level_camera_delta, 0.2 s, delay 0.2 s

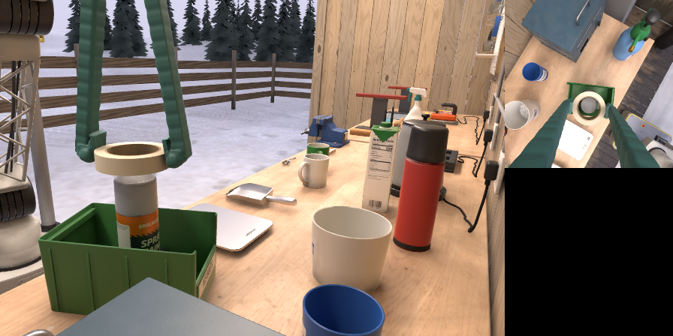R -177 138 554, 0 100 0, -99 0 14, 110. Camera 385, 1 28 96, 100 -3 0

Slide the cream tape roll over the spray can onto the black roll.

R500543500500500500487
